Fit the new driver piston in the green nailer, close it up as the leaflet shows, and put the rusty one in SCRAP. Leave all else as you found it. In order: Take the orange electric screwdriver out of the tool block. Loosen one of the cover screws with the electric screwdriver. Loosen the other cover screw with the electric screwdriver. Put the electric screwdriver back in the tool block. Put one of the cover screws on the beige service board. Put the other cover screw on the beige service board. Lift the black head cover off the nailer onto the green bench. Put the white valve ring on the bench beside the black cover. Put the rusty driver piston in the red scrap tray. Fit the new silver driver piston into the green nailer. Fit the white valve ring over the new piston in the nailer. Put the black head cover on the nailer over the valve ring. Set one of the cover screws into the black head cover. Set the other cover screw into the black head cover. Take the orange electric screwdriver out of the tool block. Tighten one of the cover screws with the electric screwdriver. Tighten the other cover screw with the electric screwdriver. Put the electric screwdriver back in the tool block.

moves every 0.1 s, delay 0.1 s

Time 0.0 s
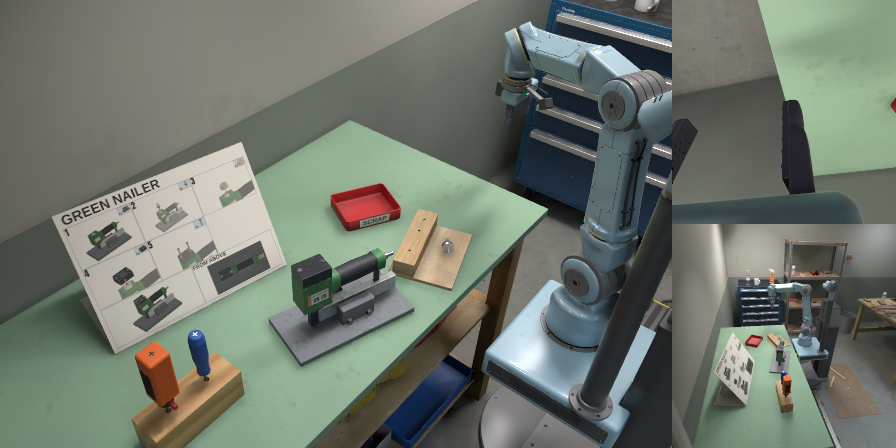C540 R608700587500600501433500426072e639644513

hold
R500498500
R500493500e500493500
R500486500e500485500
R500480500e500480500
R500475500e500479500
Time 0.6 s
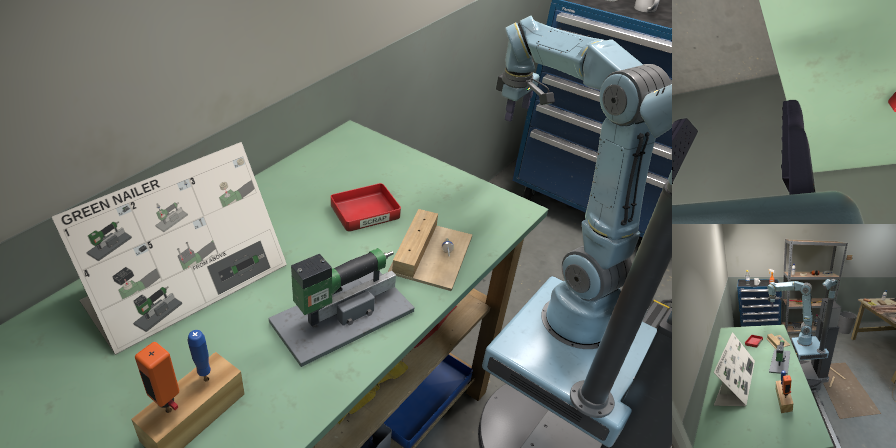C540 R608694587500600501433500426072e639639513

R500475500e500479500
R500478500e500479500
R500479500e500479500
R500479500e500479500
R500480500e500479500
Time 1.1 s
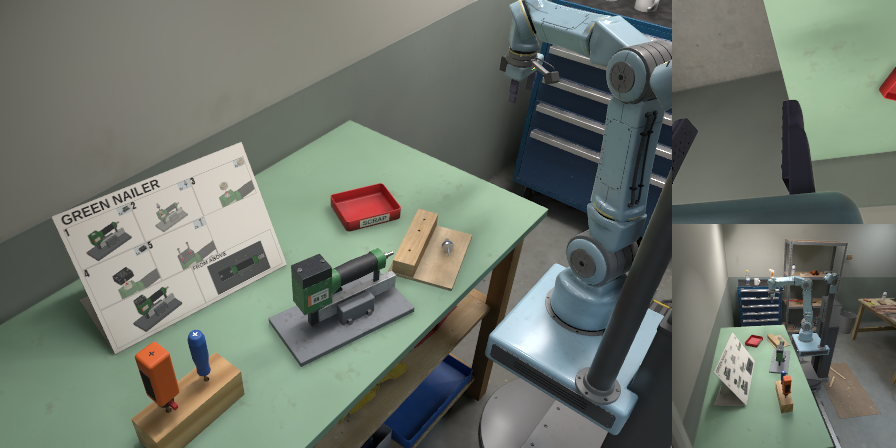C540 R608682587500600501433500426072e639627513

R500479500e500479500
R500479500e500479500
R500480500e500479500
R500480500e500479500
R500481500e500479500
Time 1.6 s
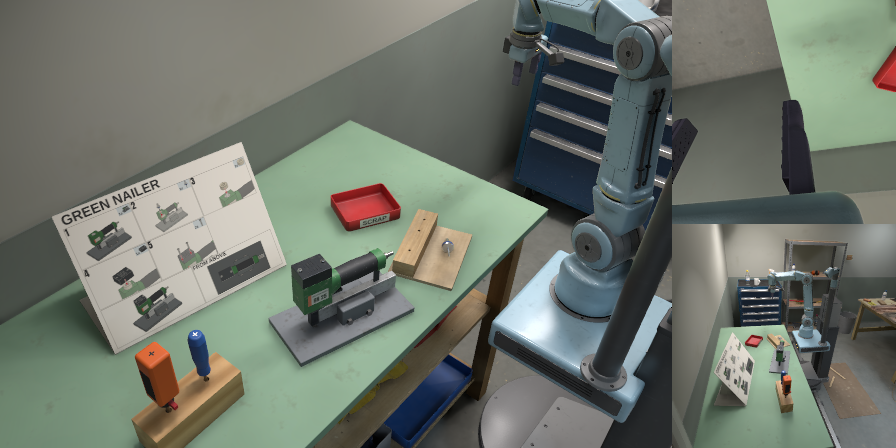C540 R608670587500600501433500426072e639616513

R500486500e500480501
Re500488501
R500499500
hold
hold
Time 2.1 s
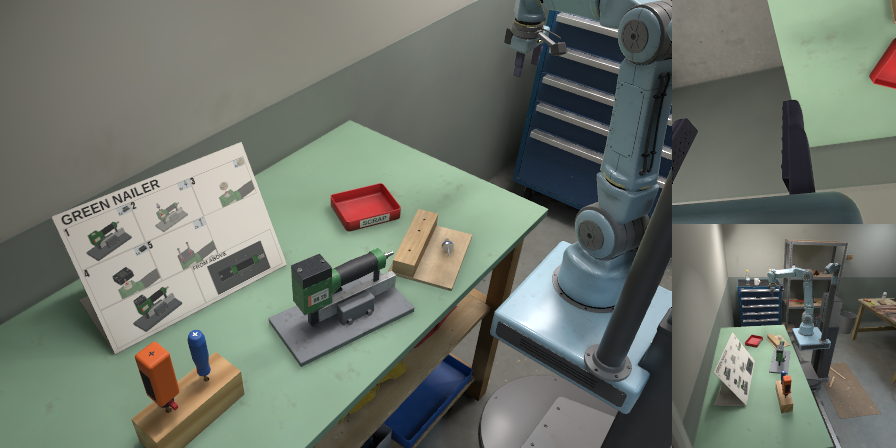C540 R608667587500600501433500426072e639611513

hold
hold
B500504500
B500511500
B500520500
B500530500
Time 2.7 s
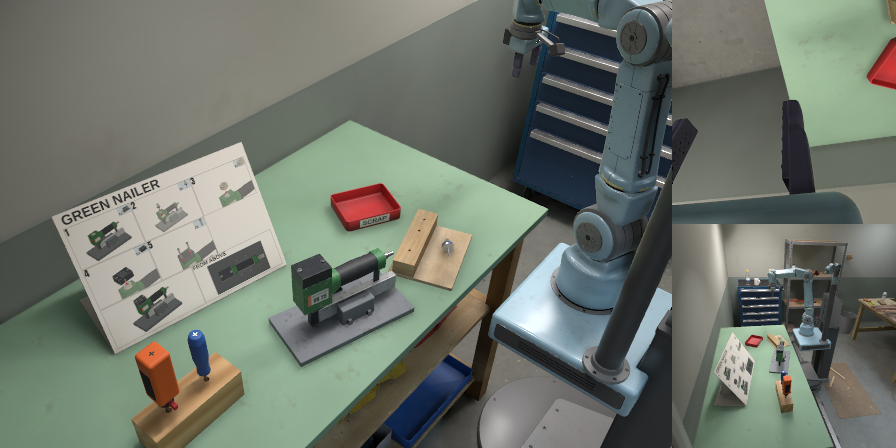C540 R605667584500600501433500426072e637611510

B500539500
B500546500
B500553500
B500558500
B500563499
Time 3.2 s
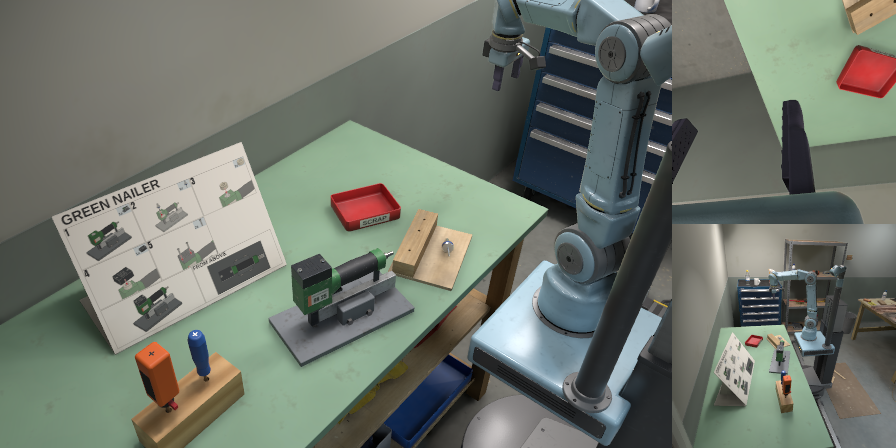C540 R588667565500600501433500426072e619611491

B500565499
B500566500
B499566500
B499566500
B500565500
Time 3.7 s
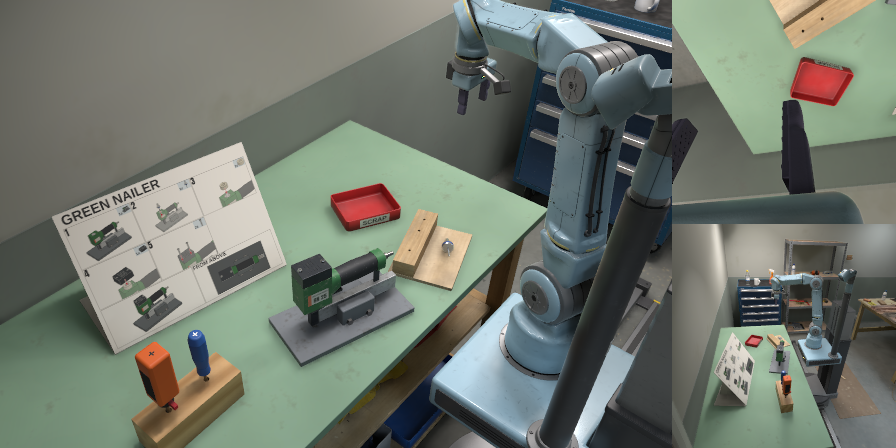C540 R564667538500600501433500426072e596611464

B500561500
B500556500
B500549500
B500543500
B500534500
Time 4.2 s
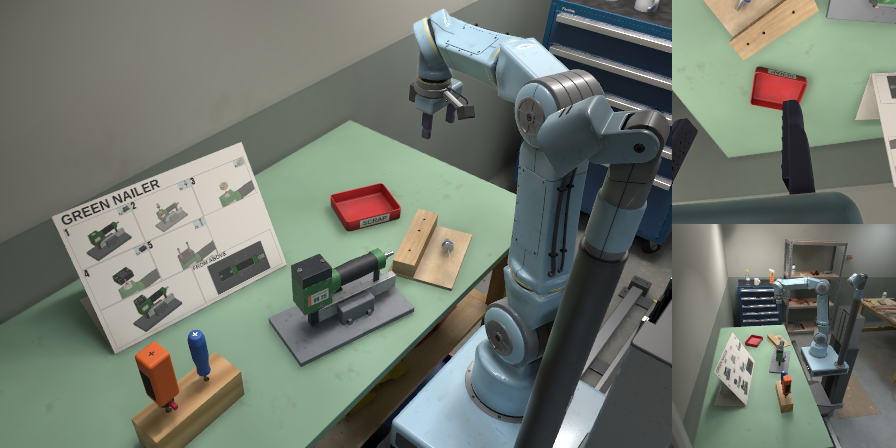C540 R544667517500600501433501426072e576611443

B500526500
B500517500
hold
hold
hold
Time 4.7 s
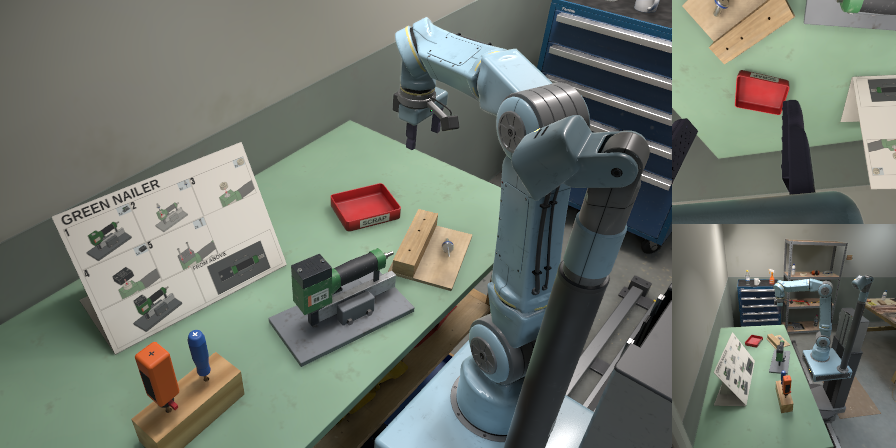C540 R539667511500600501433501426072e571611437

hold
hold
hold
R488502489499504500500
R474505478499508500500
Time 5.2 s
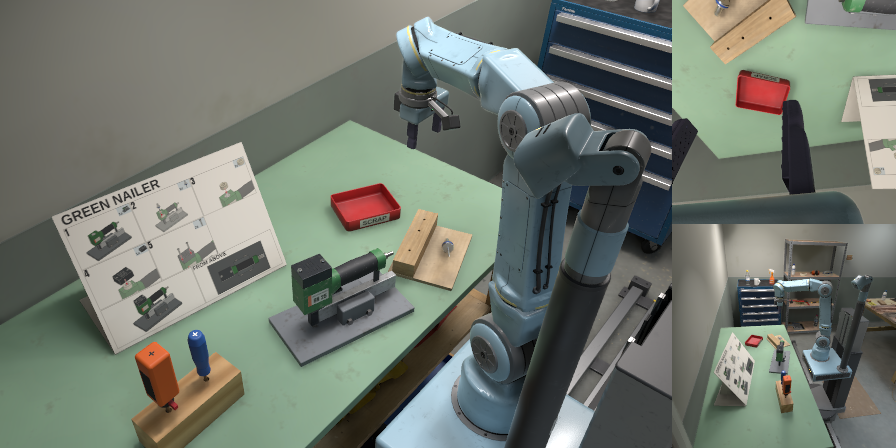C540 R537667510500600500431500428072e571611436

R464507470499511500500
R460508466498513500500
R458508464498514500500
R458508464498515500500
R458508464498515500500
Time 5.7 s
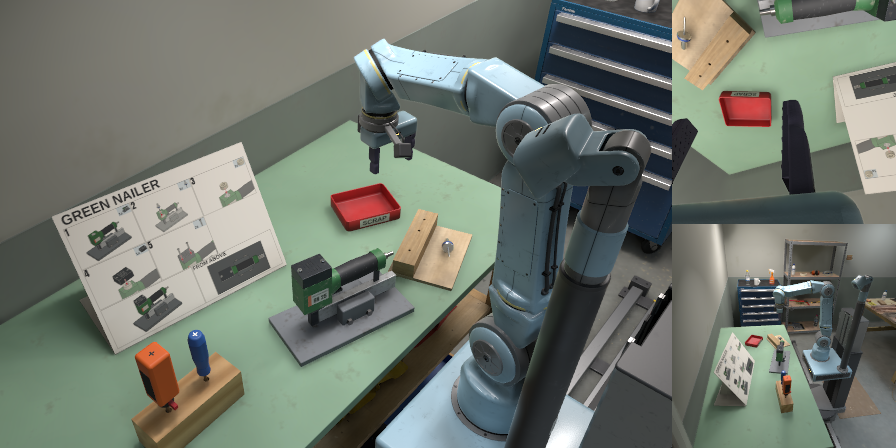C540 R516671492499600498415498447072e569610433

R458508464498515500500
R459509465498515500500
R459509465497515500500
R457509464497516500500
R458508465498516500500
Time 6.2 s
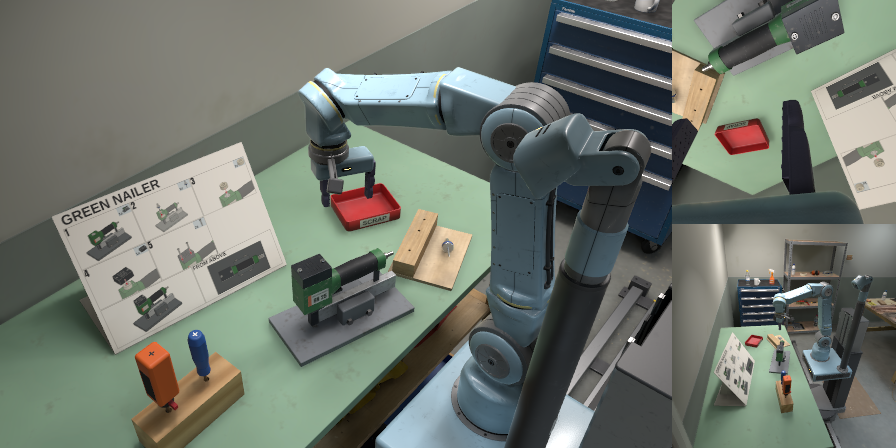C540 R493676473498600494404497473072e562611436

R458508465498516500500
R458509464498516500500
R458509465498516500500
R458509465497516500500
R458509464497516500500
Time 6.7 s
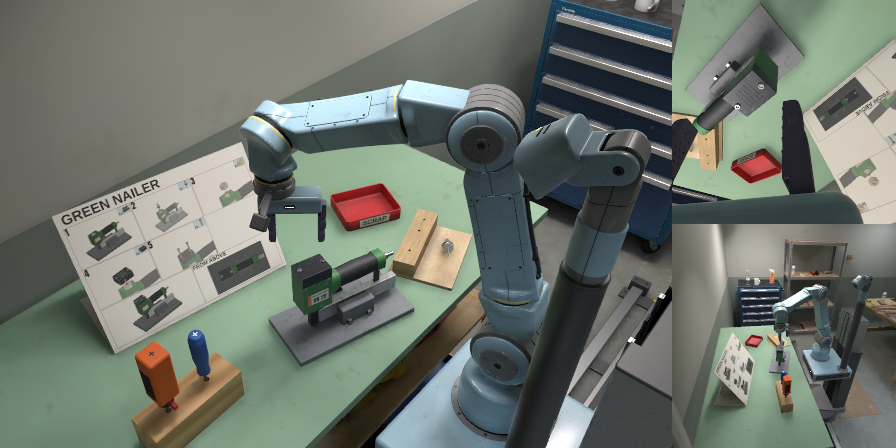C540 R470681454496599490400497502072e549614439

R458509464498517500500
R458509464498517501500
R458510465498516501500
R458510465498516500500
R458510465498516500500e464518495
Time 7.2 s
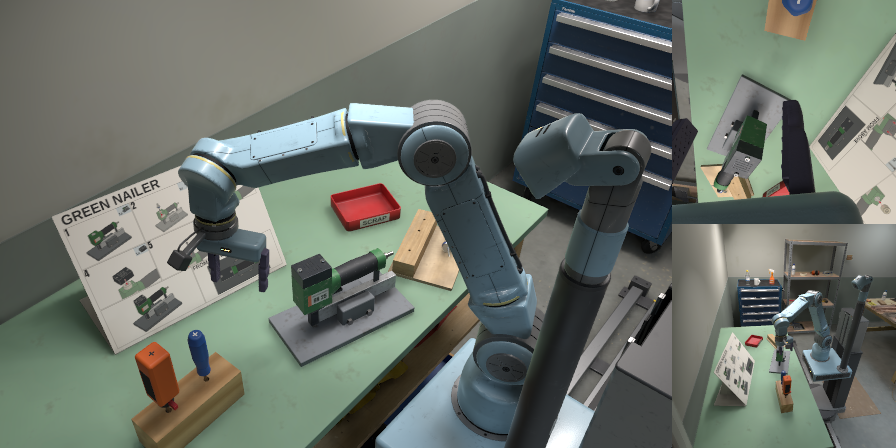C540 R447686435493599488405497532072e530621438

R458509465498516500500
R459509466498515501500
R458510464498515501500
R460510465498514500500
R465508470499512500500
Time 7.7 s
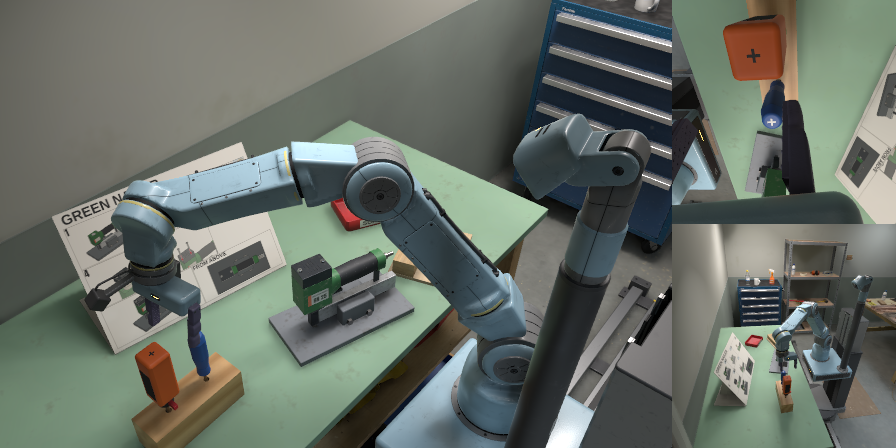C540 R425691415490599487418499558072e510634431

R471506476499510501500
R484504488499506501500
R494501497
R500499501
hold
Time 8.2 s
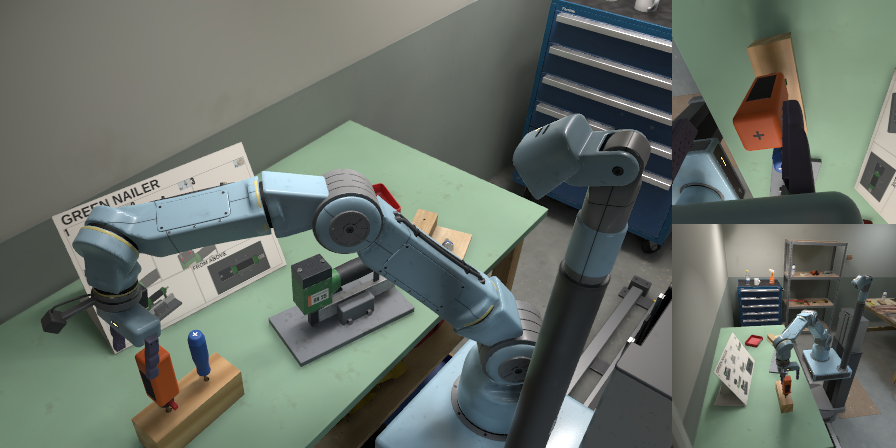C540 R417692409488598486424499565072e503640427

R501502502500500500488
R508511508501500501500
R514523514
R512532510500500501500
R505536503
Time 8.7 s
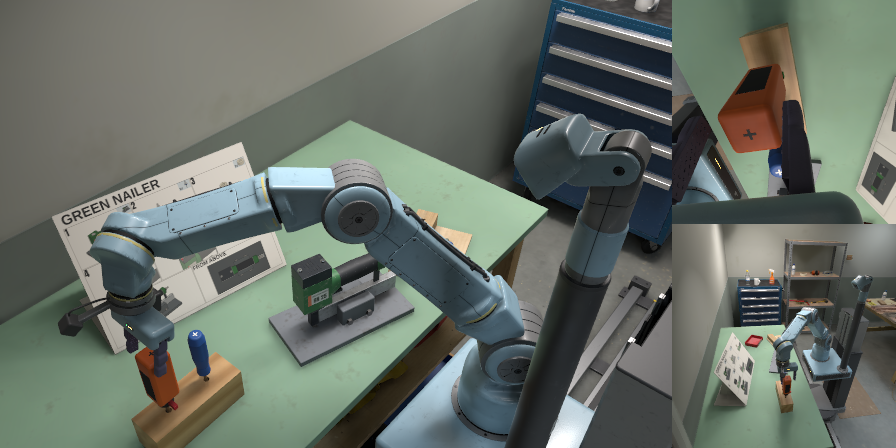C540 R421701413486598487424498565060e507637429

R503527498
R503513497
R503503498
hold
hold
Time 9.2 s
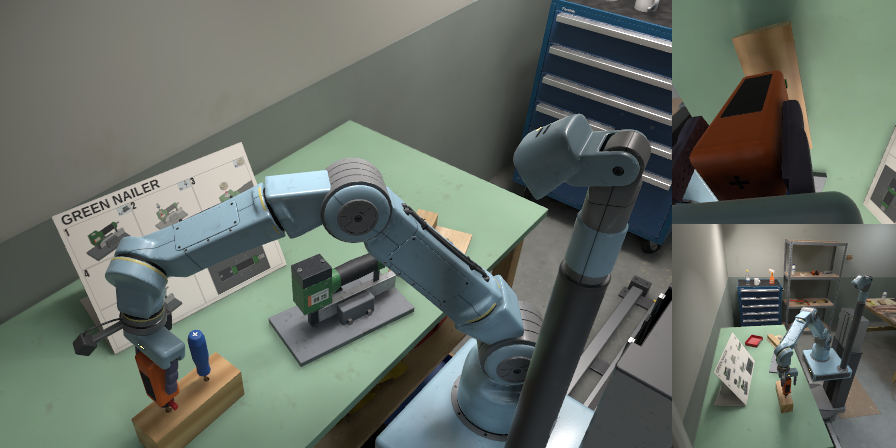C540 R422708412486598487424498565060e506637429

hold
R500500500500500500460
R500500500500500500460
R500500500500500500460
R500500500500500500460
R500500500500500500490
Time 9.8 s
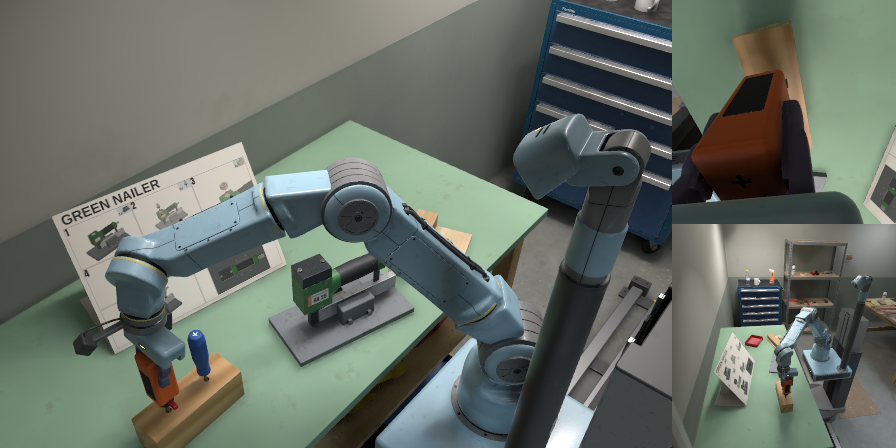C540 R422708412486598487424498565041e506637429

R500500500500500500490
R500500500500500500490
hold
R500491500e501499503
R500476500500501500500
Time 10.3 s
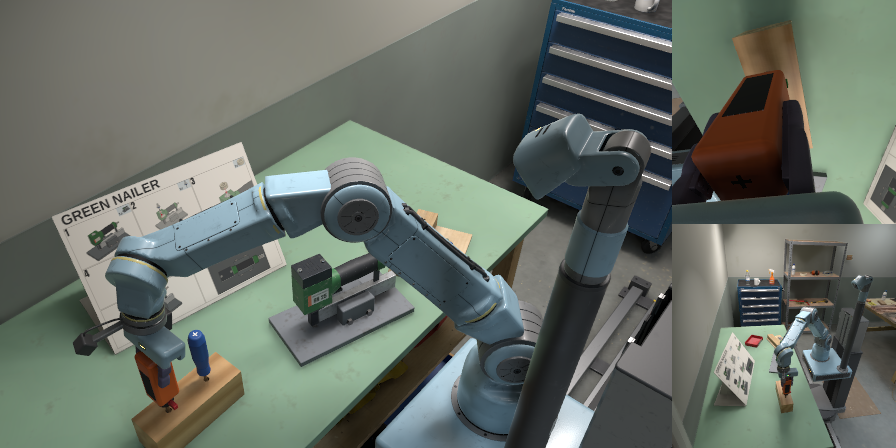C540 R422708412486598487424498565041e507637430

R500459500500502500500
R500448500500502500500
R500449510500502500500
R500459527500502500500
R502472541500503500500
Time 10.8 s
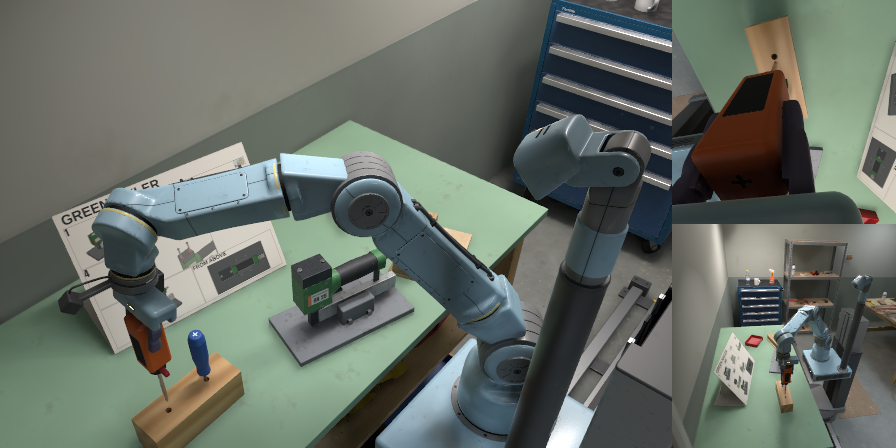C540 R423684417486598488427498568041e510634430

R507481549500503500500
R515490550499504500500
R522499549499505500500
R527505547500505500500
R530507546500504499500
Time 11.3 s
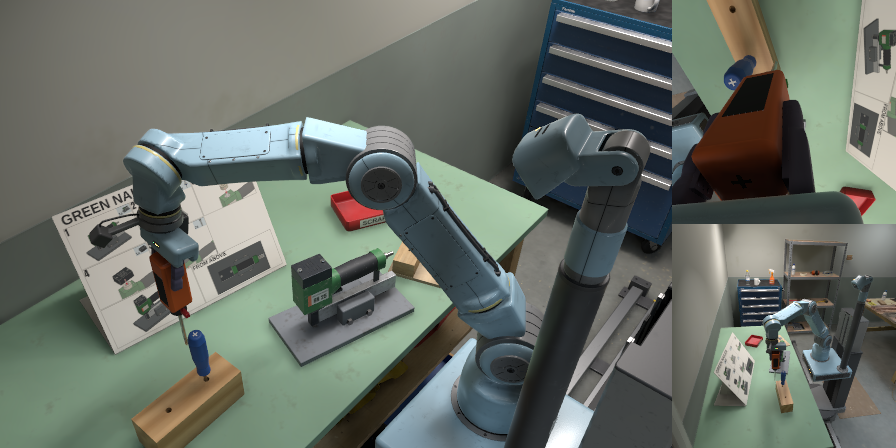C540 R432681443485598488432498573041e520628440

R530508545500504499500
R530508545500505499500
R531507544499505500500e522491516
R530507544499505500500
R531510544500505499500
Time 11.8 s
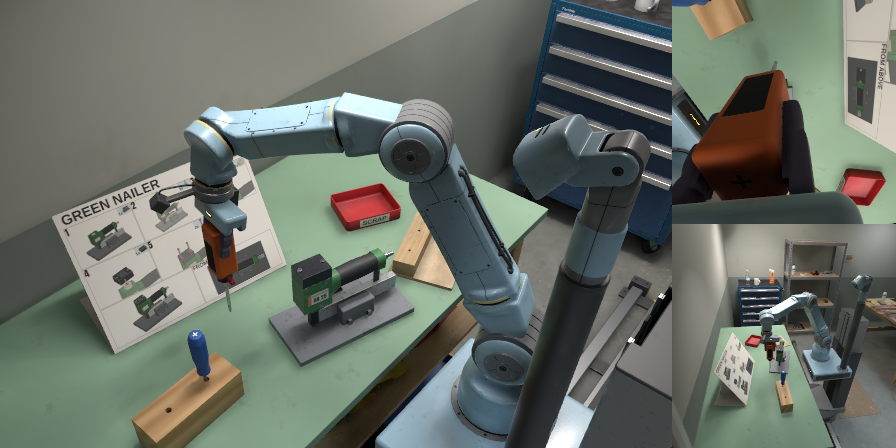C540 R448685467484598489439499579041e532622448

R533512541500505499500
R536517534499505500500
R540522529500505500500
R538524521500505499500
R532522514499504499500
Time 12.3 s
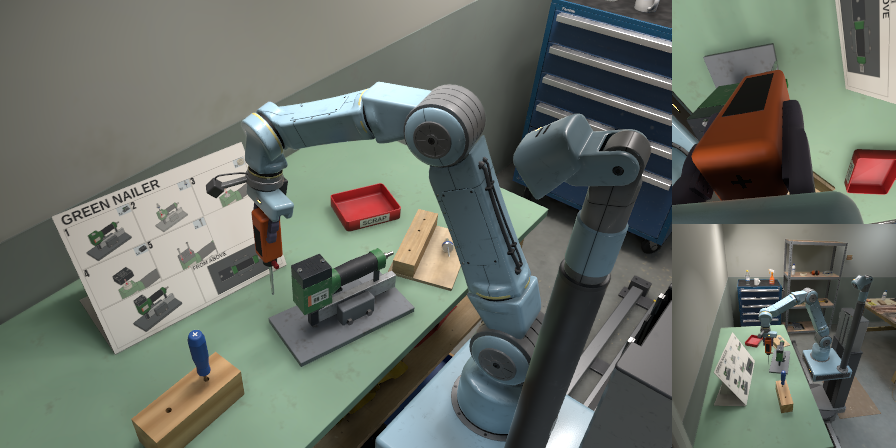C540 R468696484483598490446499584041e542619451

R523516508
R511507504500501500500
hold
hold
hold
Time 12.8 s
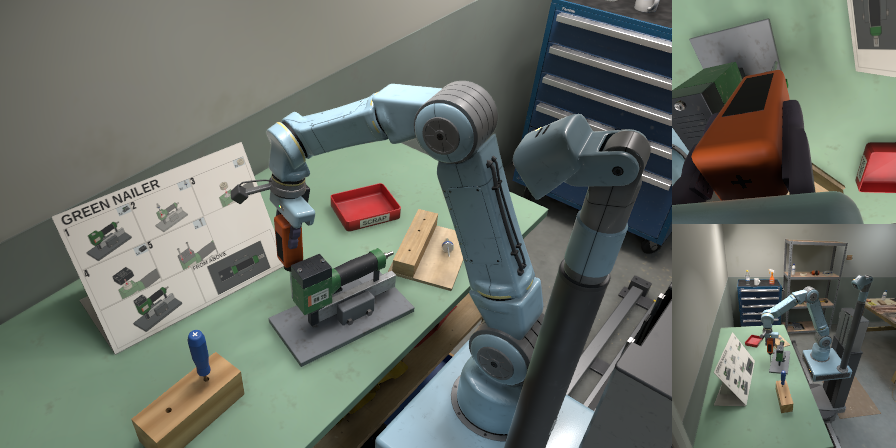C540 R474701487483598490448500586041e544618451

R502499494
R505500488500499500500
R506499486
R506499488
R504499493499500499500
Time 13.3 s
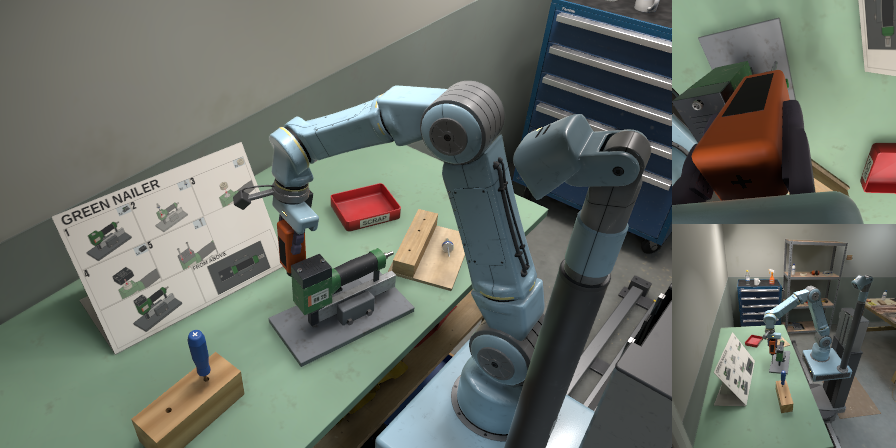C540 R476701482483598491448498585041e547617448

hold
hold
hold
R500491513
R502482526
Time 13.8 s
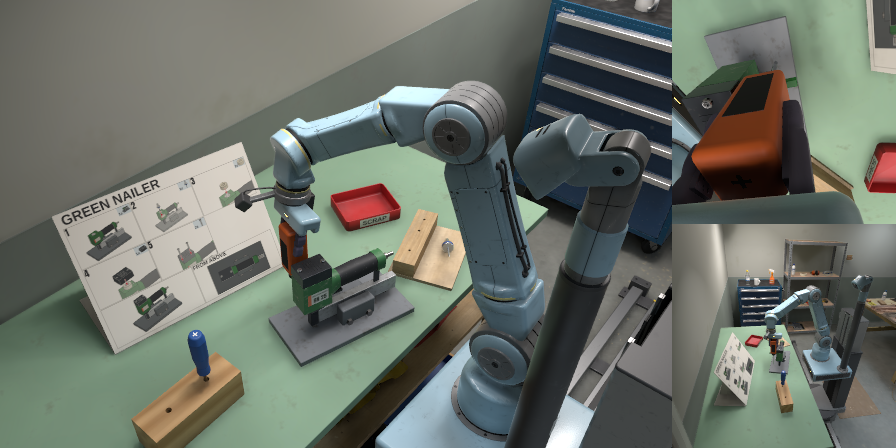C540 R476699483484598490448500585041e546617448

R511472534
R520465533
R523458525
R522453513
R517450497
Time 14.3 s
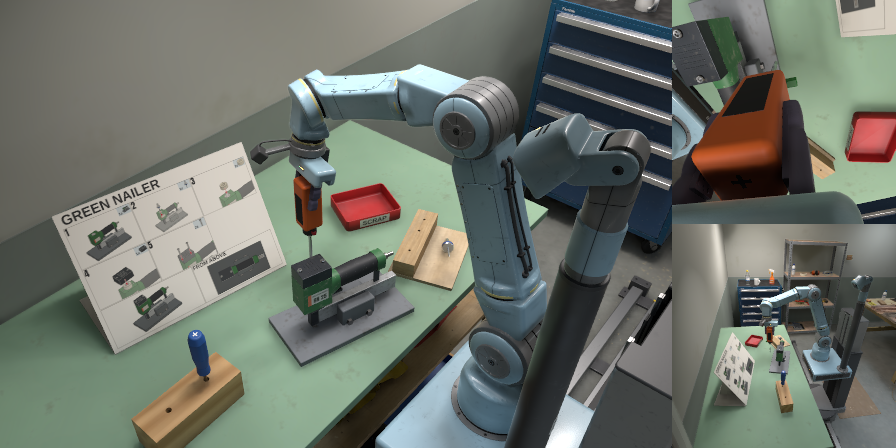C540 R486680497484598490448500585041e553615449

R513450483
R509454471
R506460464
R501477462
R497494465
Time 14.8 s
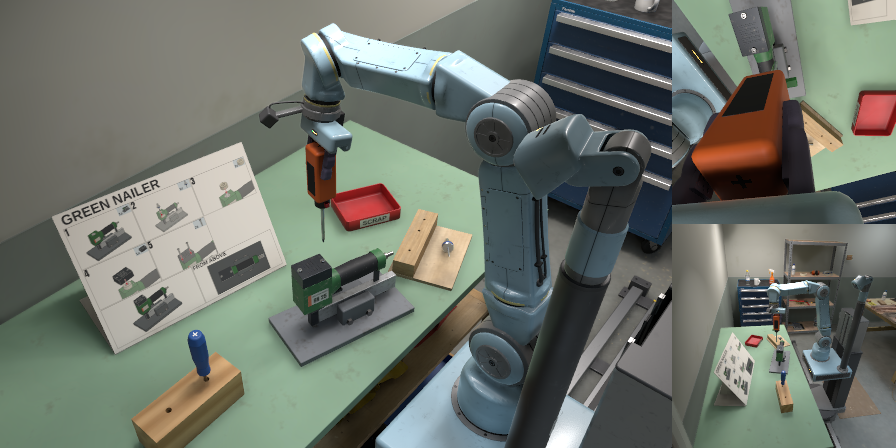C540 R490659482484598490448500585041e562612438

R497501477500500500500
R499500491
hold
hold
R500503499
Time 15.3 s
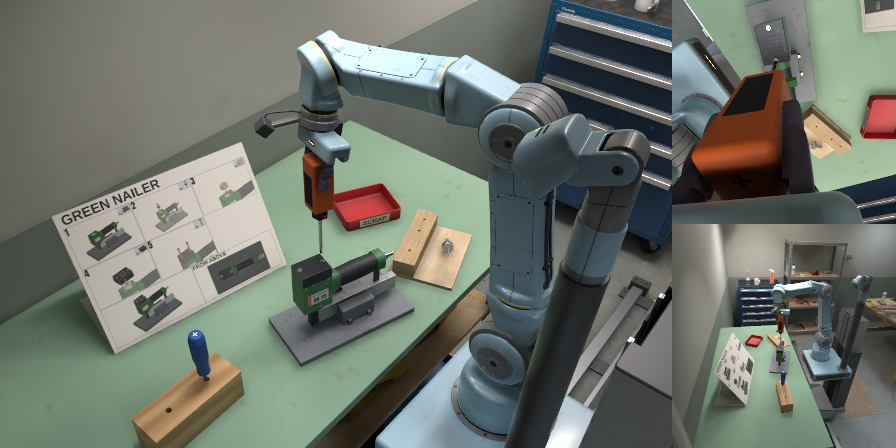C540 R490659476484598490448500585041e564611435

R501508499
R501512499
R501514500
R500509500
hold
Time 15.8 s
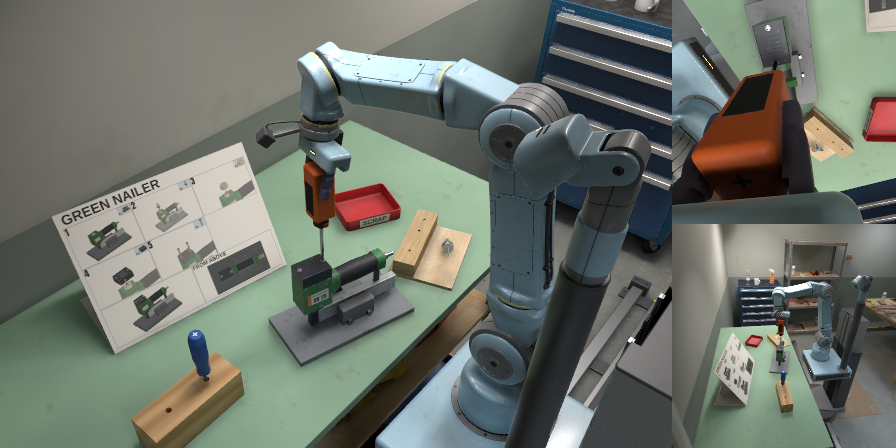C540 R490664476484598490448500585041e564611435

hold
R499505500
hold
hold
hold
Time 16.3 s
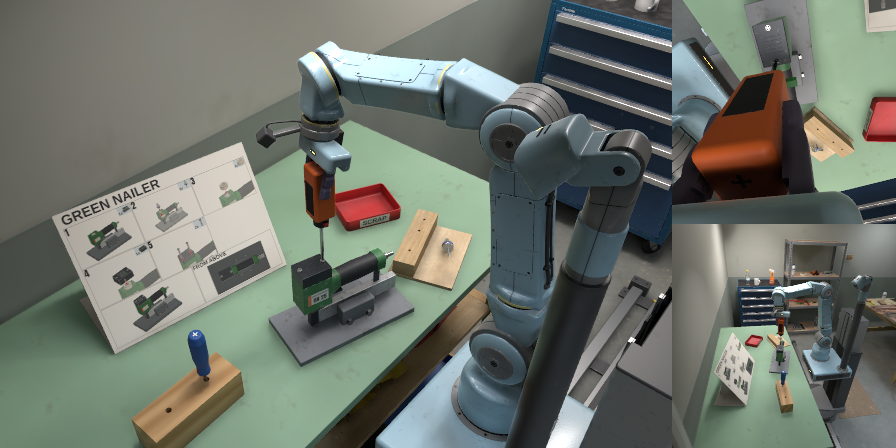C540 R490664476484598490448500585041e564611435

hold
R499505500
hold
hold
R499505500
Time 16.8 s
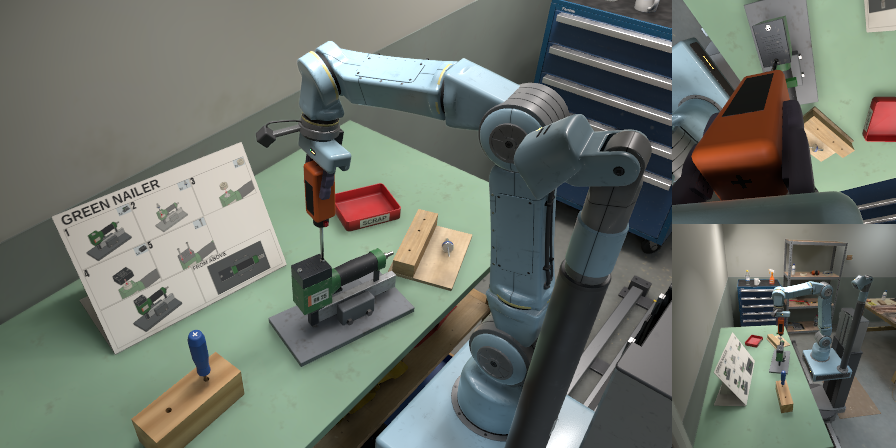C540 R490664476484598490448500585041e564611435

hold
hold
hold
R500505500
hold
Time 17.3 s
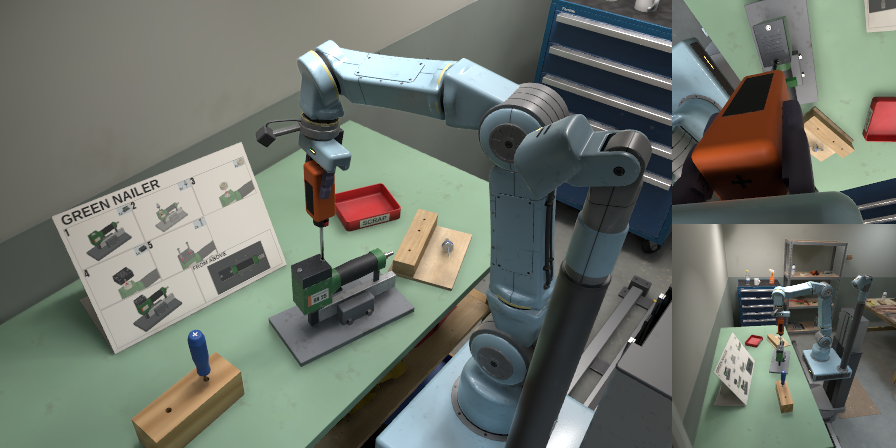C540 R490663476484598490448500585041e564611435

hold
R499505500
hold
hold
hold
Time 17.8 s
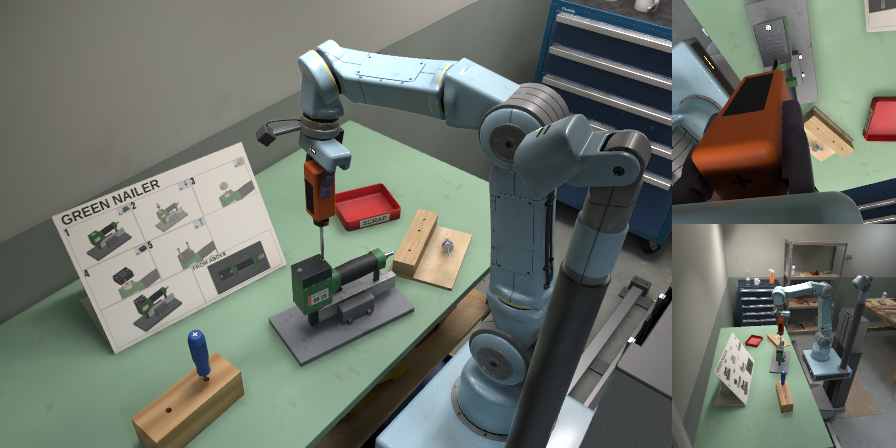C540 R490663476484598490448500585041e564611435

hold
hold
hold
R499506500
hold
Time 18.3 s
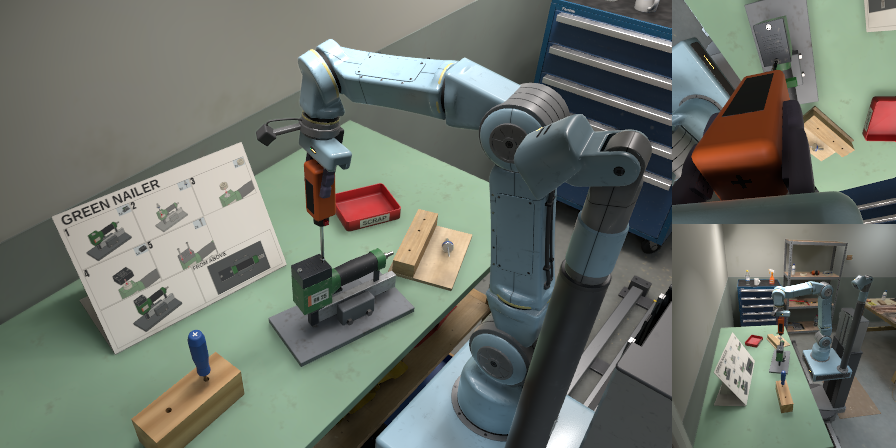C540 R490663476484598490448500585041e564611435

hold
hold
hold
hold
hold
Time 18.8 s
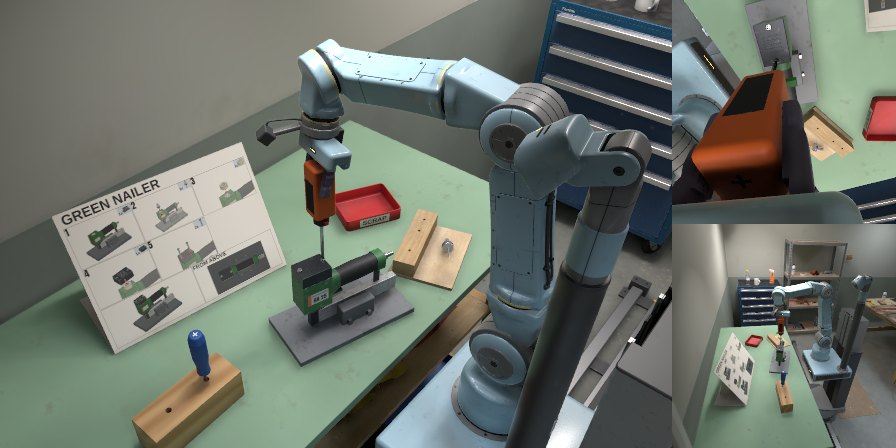C540 R490663476484598490448500585041e564611435

R499493500
R497482499
R488484492
R479496486
R475503484
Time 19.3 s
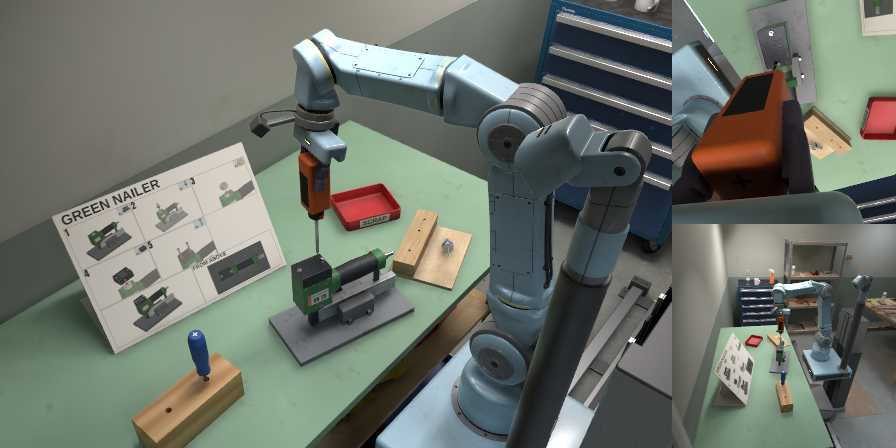C540 R485659473484598490448500585041e562611436

R479502486
R488501492
hold
hold
hold
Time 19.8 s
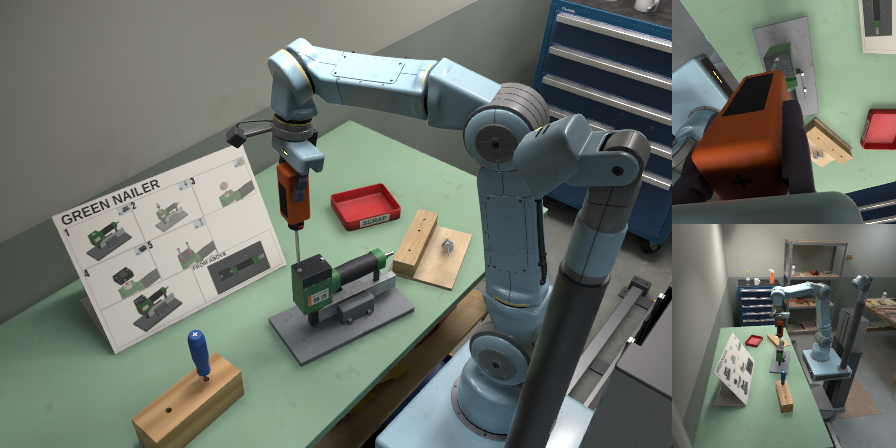C540 R479659470484598490448500585041e559612437

R500500500
R500502500
R501506500
R501510500
R501513500
R500512500
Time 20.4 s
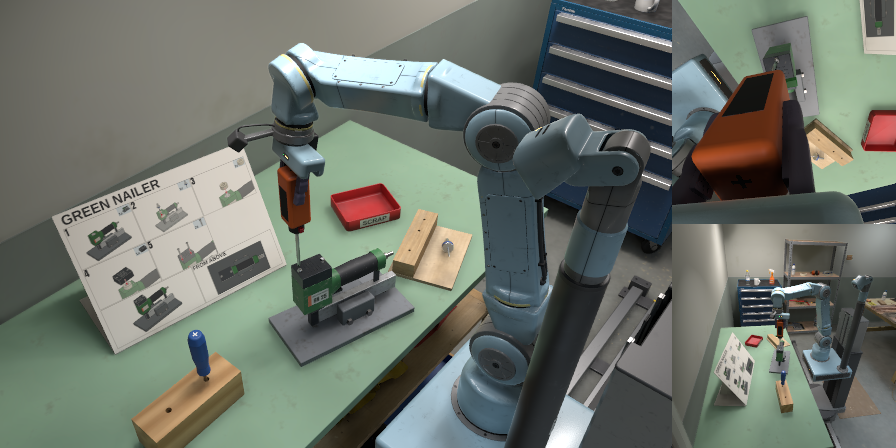C540 R479663470484598490448500585041e559612437

hold
hold
hold
R500506500
hold
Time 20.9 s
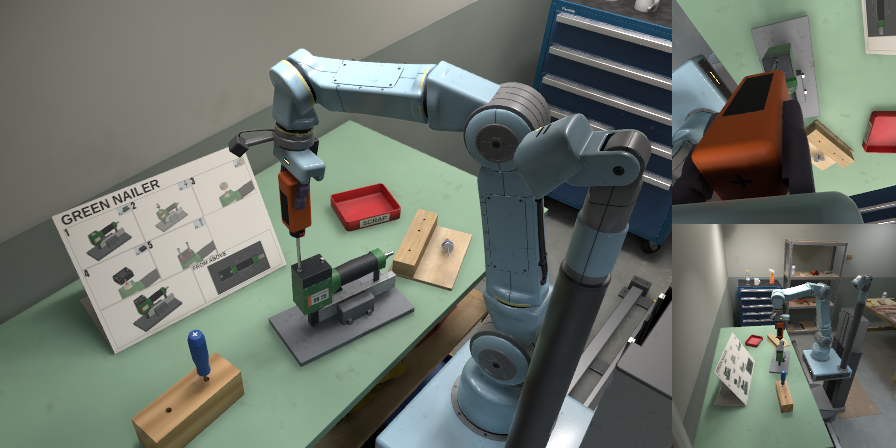C540 R479664470484598490448500585041e559612437

hold
R499506500
hold
hold
hold
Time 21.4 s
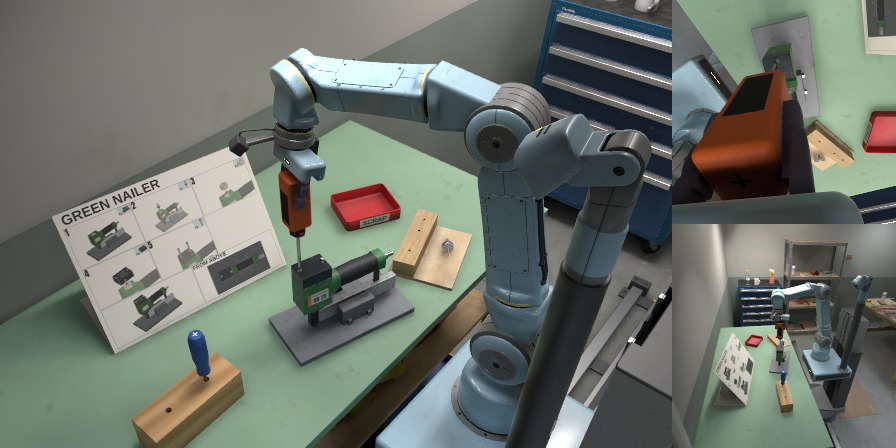C540 R479664470484598490448500585041e559612437

R500506500
hold
R499506500
hold
hold
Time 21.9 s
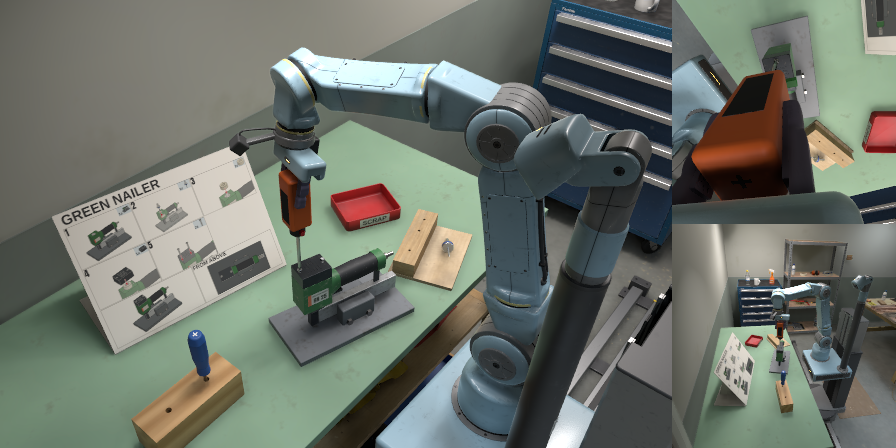C540 R479663470483598490448500585041e559612437

R500506500
hold
hold
R499506500
hold
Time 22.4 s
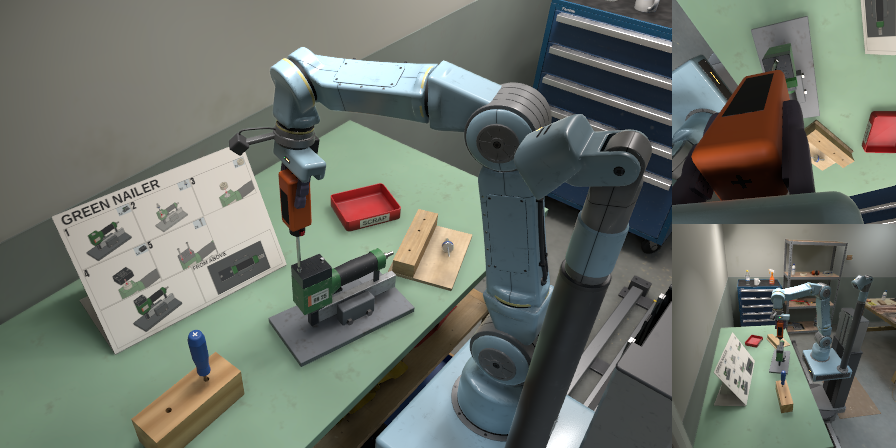C540 R480663470483598490448500585041e559612437

hold
hold
hold
hold
hold
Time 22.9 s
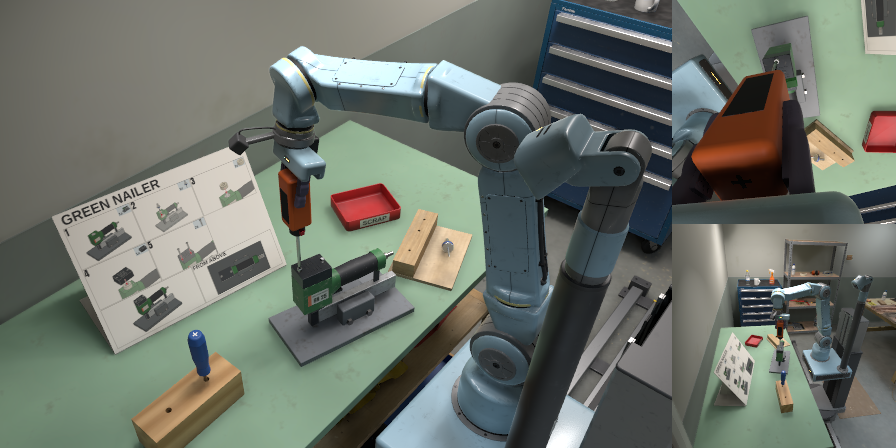C540 R479663470484598490448500585041e559612437

R499507500
hold
hold
hold
R499494500
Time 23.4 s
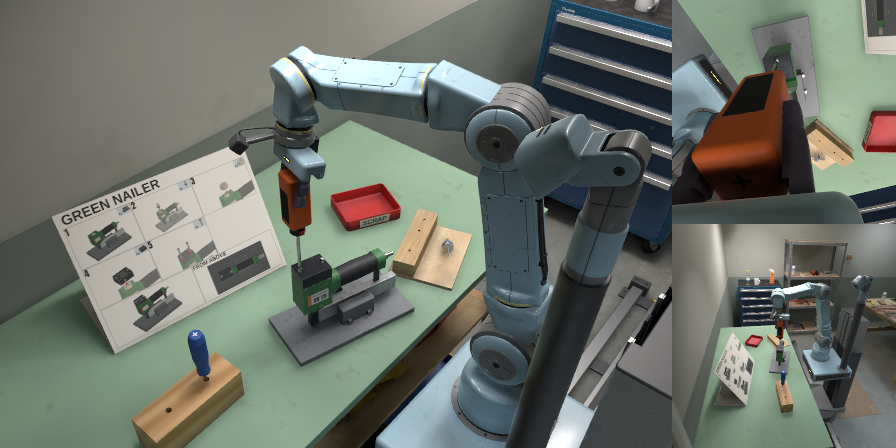C540 R479663470484598490448500585041e559612437

R498484497
R491489484500498500500
R482504469500496500500
R475515459500495500500
R475516456500495500500
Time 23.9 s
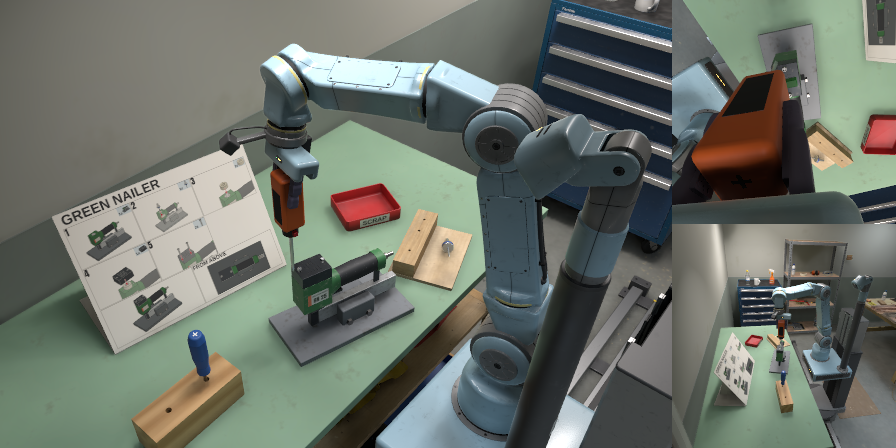C540 R474662461484598490445500583041e556612436

R475516455500495500500
R474517455499494500500
R473517454499494500500
R473517454500494500500
R473517455500494500500e474508500
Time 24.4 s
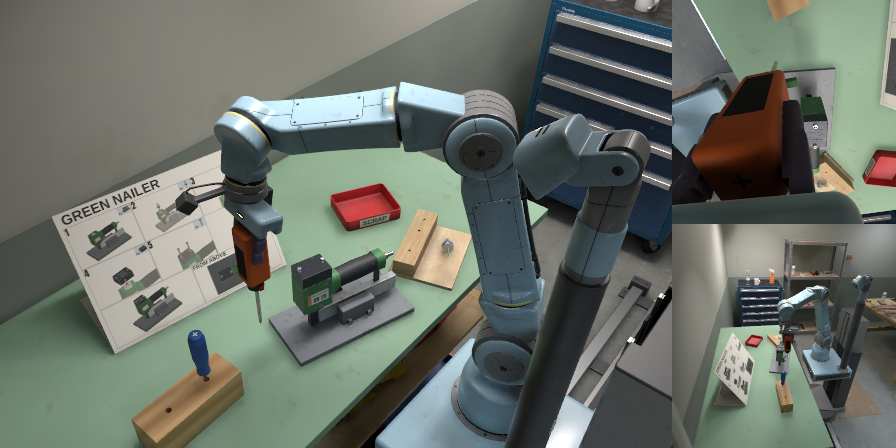C540 R459671437485598488436500577041e545615435

R472517457500495500500e471510500
R467517462499495500500e464514499
R461517466499494500500e457519498
R454517477500494500500e452525499
R452515486500494501500e451530499
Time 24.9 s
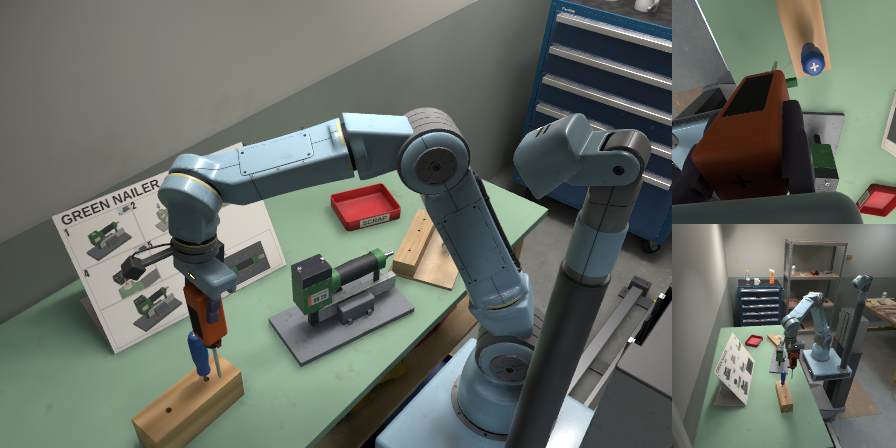C540 R441681416487598486429500570041e524624434

R454514491500495501500
R461512494500496500500
R478511497
R492511500
R501505501
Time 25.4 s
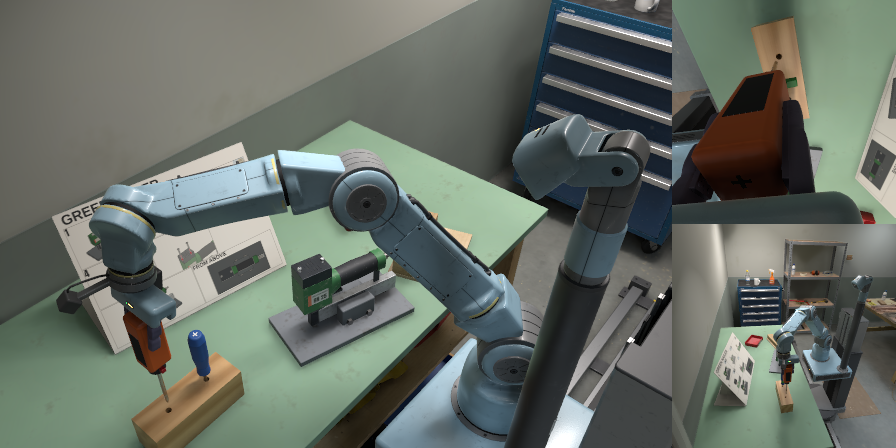C540 R422688412488598486424500565041e508636433

hold
hold
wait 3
R500499501
hold
hold
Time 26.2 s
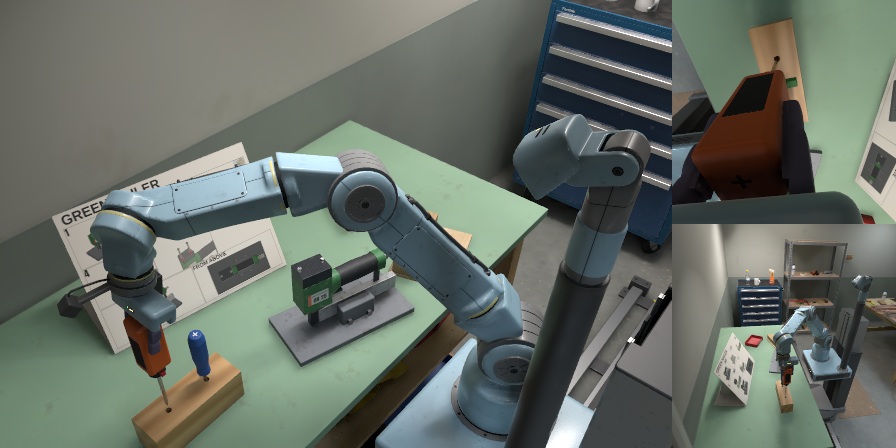C540 R422689413487598486424500565041e508636433

hold
R500507500
R500515499
R500517499
R501514500
R501508501
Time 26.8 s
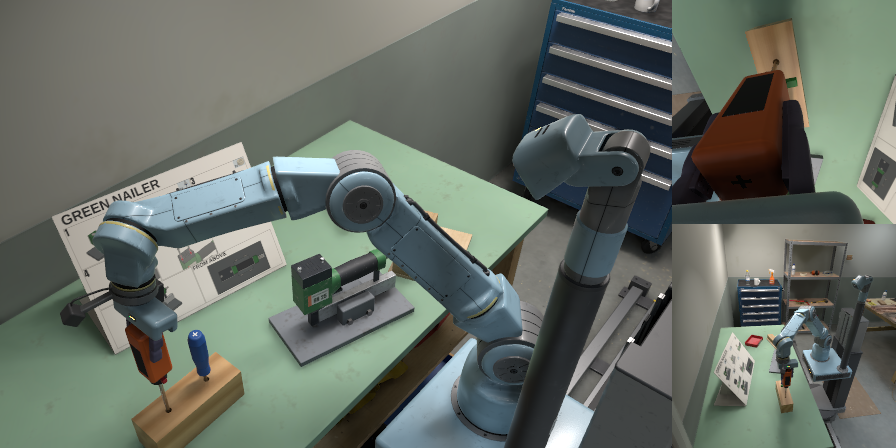C540 R422695412487598486424500565041e508636434

R500502500499499500500
hold
R500499500500500500500
hold
hold
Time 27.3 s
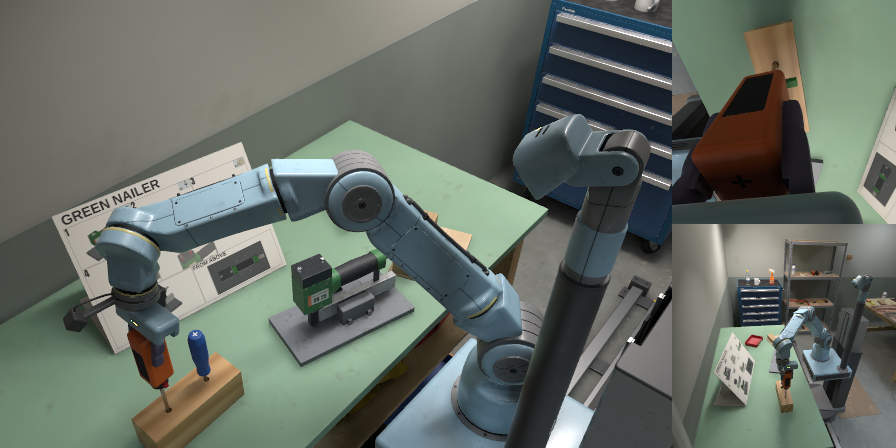C540 R422697412487598485424500565041e507636434

R501507500
R501516500
R500523500
R500523500
R500517500
